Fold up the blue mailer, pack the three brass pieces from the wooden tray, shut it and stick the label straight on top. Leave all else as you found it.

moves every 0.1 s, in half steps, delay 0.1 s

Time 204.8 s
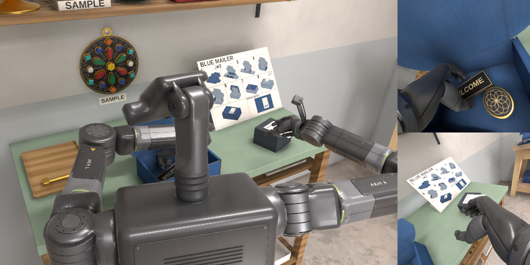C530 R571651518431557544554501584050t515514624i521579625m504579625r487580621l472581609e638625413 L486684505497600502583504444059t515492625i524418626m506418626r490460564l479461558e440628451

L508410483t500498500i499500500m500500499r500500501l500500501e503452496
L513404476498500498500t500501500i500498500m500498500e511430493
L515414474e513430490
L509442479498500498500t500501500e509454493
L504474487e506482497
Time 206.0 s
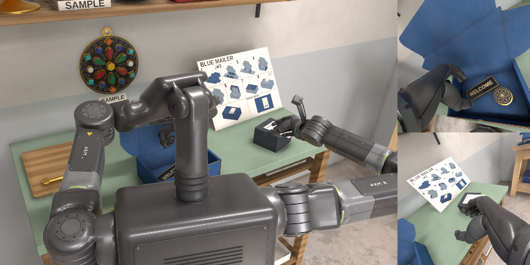C530 R571651518431557544554501584050t515514624i521579625m504579625r487580621l472581609e638625413 L490661500498600501583502444055t515488625i523418626m506419625r490460566l478461559e441613449

Lt500519499i494481499m499535465
Lt500519498i493483497m500526458
Lm501511468
Lm501503488
Lm501501494
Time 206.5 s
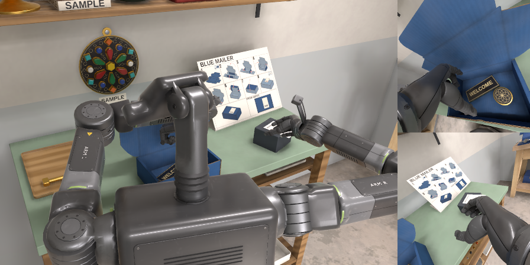C530 R571651518431557544554501584050t515514624i521579625m504579625r487580621l472581609e638625413 L490661500498600501583502444071t515511623i515395624m506456578r490460566l478461559e441613449

hold
hold
L458502473502512500500t500493501i500507501e448472485
L419506448502524502500t500487501i500513501e401444464
L392506431502532502500t500486500i500515497e366448449
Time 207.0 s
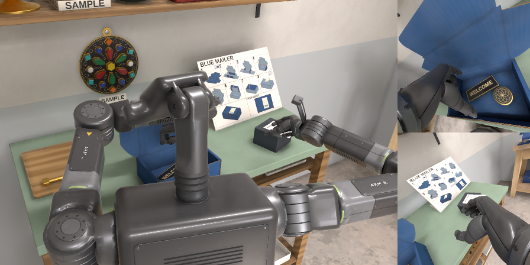C530 R571651518431557544554501584050t515514624i521579625m504579625r487580621l472581609e638625413 L485662497497600502580503440065t515508624i515400625m507457574r490460566l479461559e431608446

L394506431502534502500t500488495i500513491e370476444
L399508434502534502500t500489488i501513483e375498440
L397508437502532504500t501489484i501511487e376502427
L394506443500528502500t501491487i501510492e382508416
L389504454500522502500t501489493i501509498e389516407
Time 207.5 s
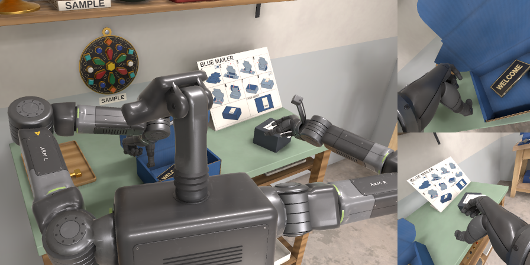C530 R571651518431557544554501584050t515514624i521579625m504579625r487580621l472581609e638625413 L459664481496600506560507420032t516487611i516423608m507457574r490460566l479461559e399606429

L383498469t500494498i500501499e397524402
L383496483500506500500t501488497i502509497m500500498r500500498l500499498e413534404
L381498499t500498500i500503500m499500500r500499500l501500500e428536409
L383502513498502500500i500502501m500500501r500500501e445530418
L385508529496500499500t500501501r500500501l500500501
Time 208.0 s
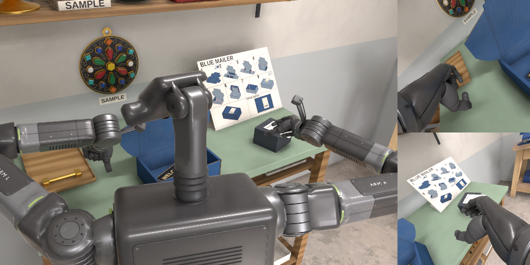C530 R571651518431557544554501584050t515514624i521579625m504579625r487580621l472581609e638625413 L430664476497600506553506415015t517475606i517433607m506457573r490460565l479461559e378613406

L386510541496500497500t500494498i501507498m500500499r500500499l500500499
L389514549496502497500t500499500i500499500m499500500r499500500l500500501
L392516550496502499500i500498501m500500501r500500501l500500501
L401526547496502499500t500502501m500500501r500500501
L416536539498502498500e498514500
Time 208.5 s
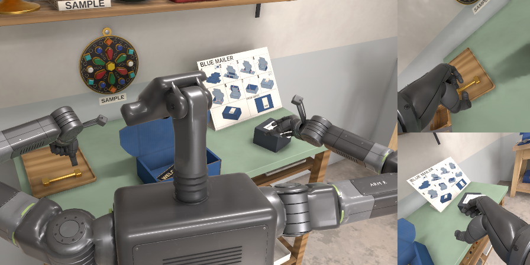C530 R571651518431557544554501584050t515514624i521579625m504579625r487580621l472581609e638625413 L403668487499600501552501415015t517475606i517432608m506457574r490460566l478461560e374620398

L448546523
L479548509500500500500
L498534500
hold
L502498498
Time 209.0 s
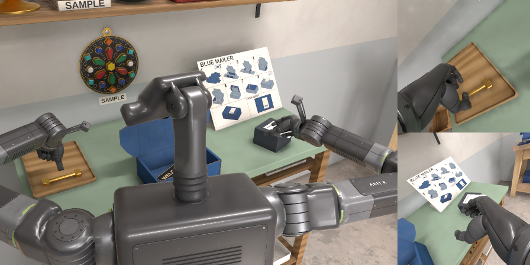C530 R570651518431557544554501584050t515514624i521579625m504579625r487580621l472581609e638625413 L394678492500600499551499414016t517475606i517432608m506457575r490460566l478461560e373623398

hold
hold
hold
L500522498
L502546500
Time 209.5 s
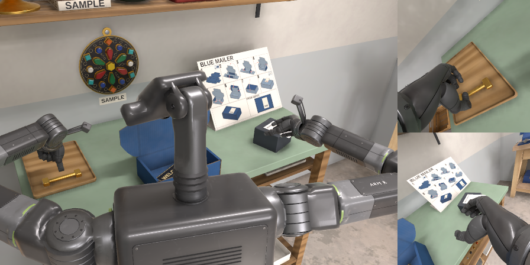C530 R571651518431557544554501584050t515514624i521579625m504579625r487580621l472581609e638625413 L394679492500600500551500414016t517475606i517432608m506457575r490460566l478461560e373623398

L502562498
L500558500
L500546498e501512504
L502532498e500506502
L500514498e500500500
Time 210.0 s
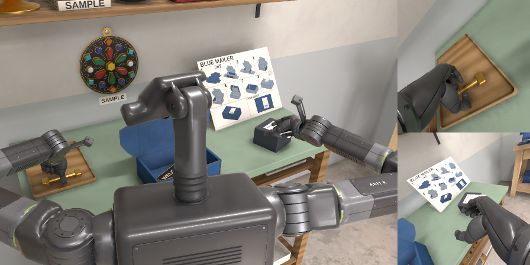C530 R570651518431557544554501584050t515514624i521579625m504579625r487580621l472581609e638625413 L394692492500600500551500414016t517475606i517432608m506457575r490460566l478461560e374627400

hold
hold
hold
Lt501495500i500505500
hold
hold
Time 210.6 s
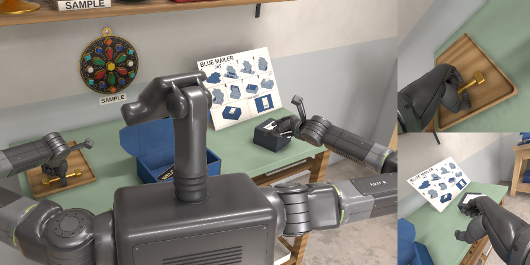C530 R571651518431557544554501584050t515514624i521579625m504579625r487580621l472581609e638625413 L394693492500600500551500414012t517472606i517434607m506457574r490460566l478461560e374627400

Li500504501
Lt500499500i500504501
Lt500498500i501504500
Lt500497500i501505500
Lt500496500i500505500
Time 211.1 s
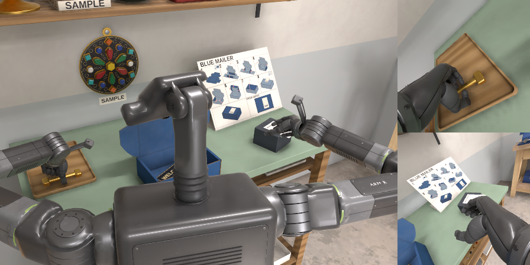C530 R571651518431557544554501584050t515514624i521579625m504579625r487580621l472581609e638625413 L394693492500600500551500414005t517468606i519440607m506457574r490460566l478461560e374627400

Lt500501500
Lt500500499i500501500
Lt501497498i501503498m500500498r500500498l501500498
Lt501493497i501505497m500500497r500500497l501500497
L499492496t501493497i501506497m500500497r500500497
L500476498t500493497i501507497m500500497r500500497l501500497
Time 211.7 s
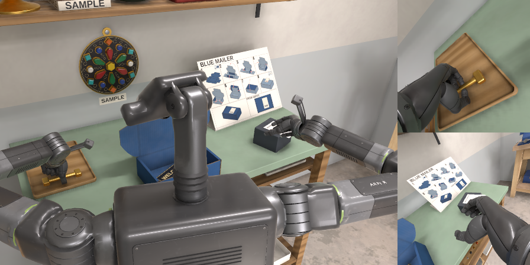C530 R571651518431557544554501584050t515514624i521579625m504579625r487580621l472581609e638625413 L394693492500600500551500414002t518466606i519443607m506457572r490460564l479461557e374627400

L500448498m500500497r500500497
L500416500t500493497i501507497m500500497r500500497l501499498
L509400495m500500497r500500497l500500498
L523396487502500500500m500500497l500500498e501462490
L547412476502500502500m500500497r500499497l500500498
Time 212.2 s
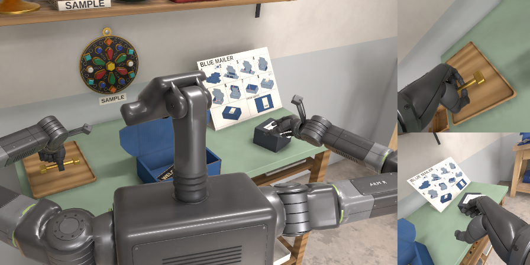C530 R570651518431557544554501584050t515514624i521579625m504579625r487580621l472581609e638625413 L396674491500600500551500414001t517466606i518443608m506457567r490460560l479461554e374621398

L574438462504498503500
L597464451504498503500m500499498r500499498l500499498
L604476446504498501500
L610482447504498501500e518472532
L613486453504498501500m500499498r499499499l500499499
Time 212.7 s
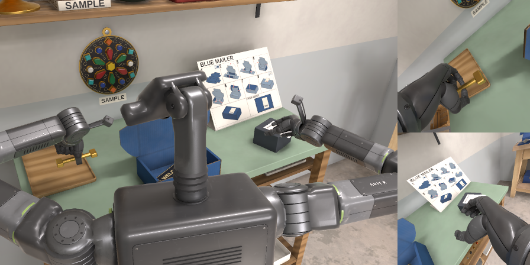C530 R570651518431557544554501584050t515514624i521579625m504579625r487580621l472581609e638625413 L418665480498600504553505415002t517466606i518443608m506456564r490459557l478460551e376616401

L615492467502498502500
L618496481
L619500497500498500500r500498499l500499500e571474596
L616502511500496500500e586478600
L609502528500488498500e597484598
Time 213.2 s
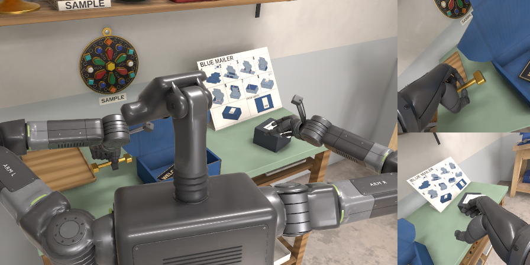C530 R571651518431557544554501584050t515514624i521579625m504579625r487580621l472581609e638625413 L447664477496600506555507416002t517466606i518443608m506455562r490457556l478458551e390609421

L602502543498482496500e605488591
L594500554496476497500
L591500561496472497500
L587500561498470496500
L585500562498470496500
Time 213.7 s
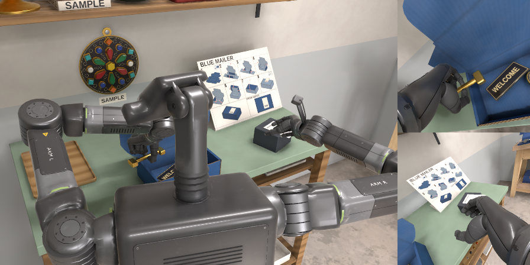C530 R571651518431557544554501584050t515514624i521579625m504579625r487580621l472581609e638625413 L469665489498600502569503428002t517466606i518443608m506455562r490457556l478458551e412608439

L582500560498470496500
L576498557498472496500e617512533
L555498539499480496500e587506519
L525496519
L502496504
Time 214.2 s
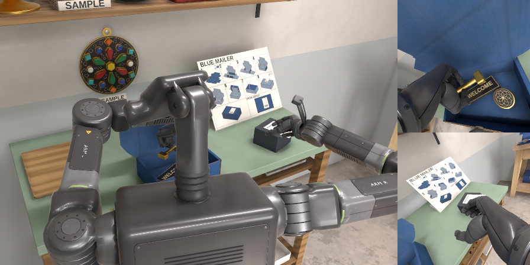C530 R571651518431557544554501584050t515514624i521579625m504579625r487580621l472581609e638625413 L488666502500600499583499445002t517466606i518443608m506455562r490457556l478458551e440612449

L494496499502500500500
Lt501493497i501508496
L500500498
L500524500
L498550502500498500500e503542510
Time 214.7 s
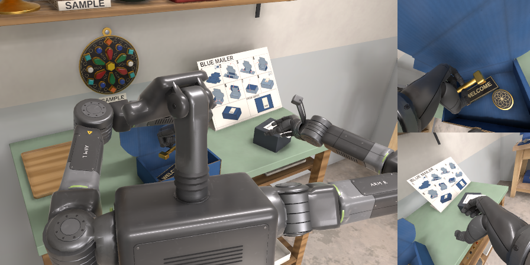C530 R571651518431557544554501584050t515514624i521579625m504579625r487580621l472581609e638625413 L488668503500600500583500445002t517466606i518443608m506455562r490457556l478458551e440613449

L496568502e502562512
L496570502502498500500e501562510
L496566502502498500500e503562508
L496562501e503558506
L498548498
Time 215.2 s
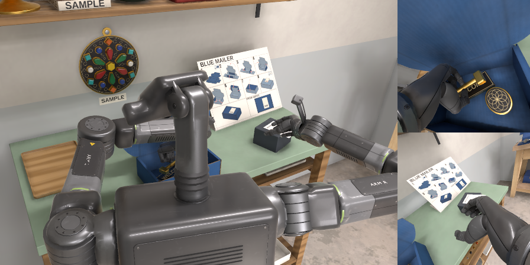C530 R571651518431557544554501584050t515514624i521579625m504579625r487580621l472581609e638625413 L487685504500600500584500446002t517466607i518443608m506455562r490457556l478458551e440628451

L498532498
L498514498
hold
hold
hold
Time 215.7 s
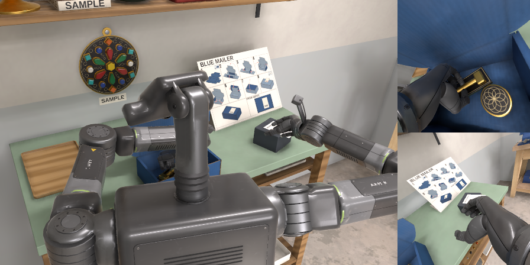C530 R571651518431557544554501584050t515514624i521579625m504579625r487580621l472581609e638625413 L487690504500600500584500446002t517466606i519444608m506455562r490457556l478458551e440631451

Lt501495498i501506497
L500500498t500498499i500502499
Lt500501500i500499500
Lt500501500i500499500
Lt500502500i500498500
Lt500503500i500498500
Lt500506501i499493500m500501502r500501501l500501501
Lt500506501i499492500m500501506r500501502l501503503
Lt500505500i499492500m500500507r500502506l500501503
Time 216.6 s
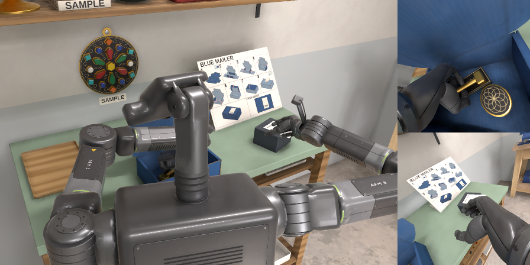C530 R571651518431557544554501584050t515514624i521579625m504579625r487580621l472581609e638625413 L487690504500600500584500446008t517470606i518440607m506455563r490457556l478458551e440631451

Lt500504500i499495501m500500506r500501504l501501505
L498494498t500499500i499499501m500501507r500502508l501501506
L498468498t500495499i500504499m500501504r500501505
L498436496t501488496i502511496m500500499r500500501l501500500
L503414494t502483493i503516492m500500497r500500497l501500497
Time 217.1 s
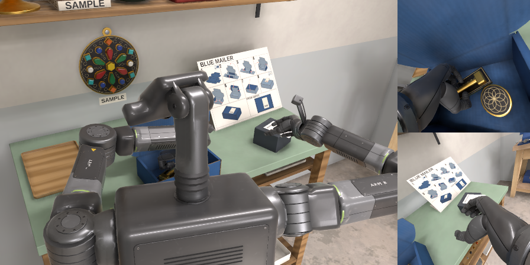C530 R571651518431557544554501584050t515514624i521579625m504579625r487580621l472581609e638625413 L487689504500600500584500446012t517472606i517434608m506457573r490460565l479461559e440630451

L508408487t500502502i499497502m500500502r500500501l500500501
L514406480t499508504m500500502r500500502l500500502e511442494
L517410476t499510504m500500502r500500502l500500502e515426490
L513430478m500500501r500500501l500500501e515438490
L508456485e511468494
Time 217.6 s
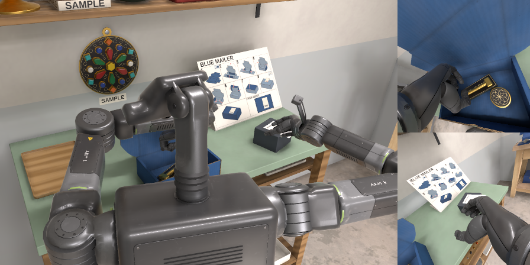C530 R571651518431557544554501584050t515514624i521579625m504579625r487580621l472581609e638625413 L490667501500600500584500446009t517470606i518435608m506457573r490460565l479461559e441617450

L501478492e506486497
hold
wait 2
L500498498
Lt500503504i499496506m500500504r500500501
Lt500514514i498484515m499498520r500502512l501501504
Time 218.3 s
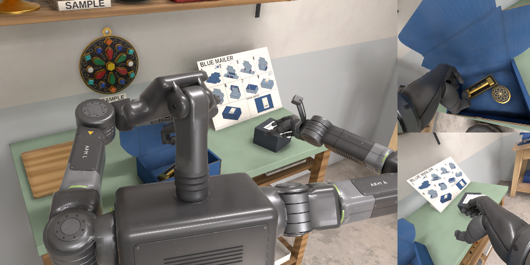C530 R571651518431557544554501584050t515514624i521579625m504579625r487580621l472581609e638625413 L491661499500600500584500446011t517471607i517434608m506457574r490460566l479461560e442612449

Lt501525518i500471516m497478542r498488541l501499526
Lt500533512i502467508m498445544r497454553l497476546
Lt499527503i505479501m499447528r497436539l491443539
Lt497515498i505491498m500463508r499448513l492439515
Lt498506498m500483499r501478500l497464497
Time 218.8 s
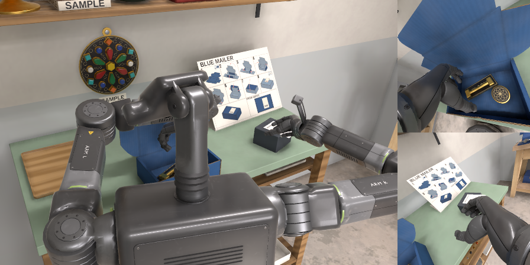C530 R571651518431557544554501584050t515514624i521579625m504579625r487580621l472581609e638625413 L491661499500600500584500446094t517509624i519395625m504405626r487409624l473422610e442612449

Lm500492499r501491498l501487495
Ll501494497
hold
hold
hold
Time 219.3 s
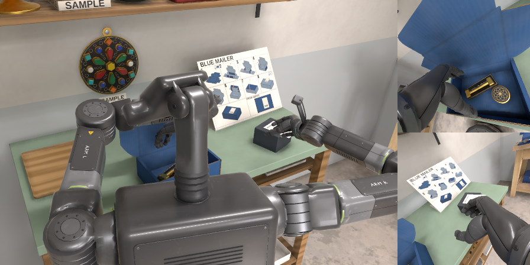C530 R571651518431557544554501584050t515514624i521579625m504579625r487580621l472581609e638625413 L491661499500600500584500446096t515512623i521399626m504394625r488393621l472396602e442612449

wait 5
B499495504
B499486510
B498475517
B497466523
B496457529
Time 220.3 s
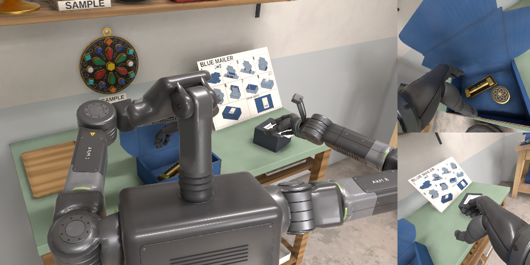C530 R572651521429557542551500586050t515514624i521579625m504579625r487580621l472581609e645625420 L493661500500600500586500449096t515512623i521399626m504394625r488393621l472396602e448612448

B496451534
B496446537
B495442540
B495442540
B496442540
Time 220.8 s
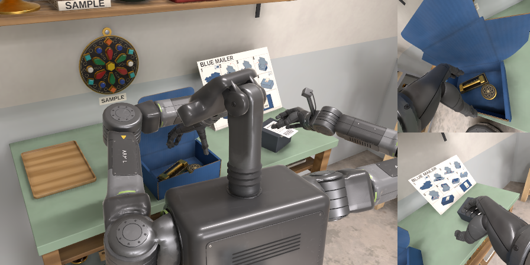C530 R579651534424557532540501592050t515514624i521579625m504579625r487580621l472581609e665625444 L503661502500600500592500461096t515512623i521399626m504394625r488393621l472396602e465612445

B496444538
B496449536
B496455531
B497463526
B497471520
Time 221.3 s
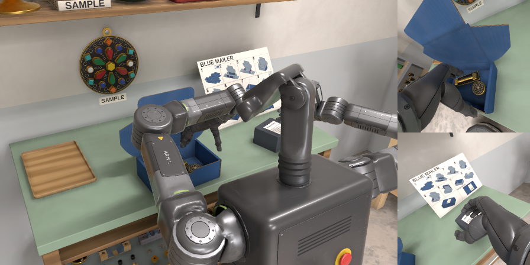C530 R583651546421557523528501596050t515514624i521579625m504579625r487580621l472581609e677625465 L512661506500600500596500472096t515512623i521399626m504394625r488393621l472396602e478612444

B498481514
B499491507
hold
hold
hold
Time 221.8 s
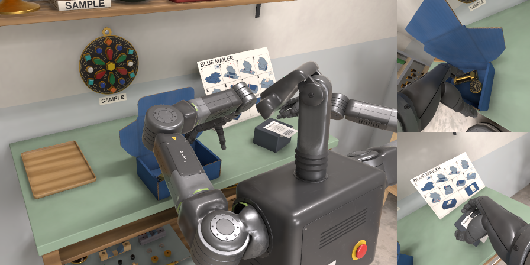C530 R584651550420557519524501597050t515514624i521579625m504579625r487580621l472581609e681625473 L514661507500600500597500476096t515512623i521399626m504394625r488393621l472396602e483612444

hold
hold
hold
hold
hold
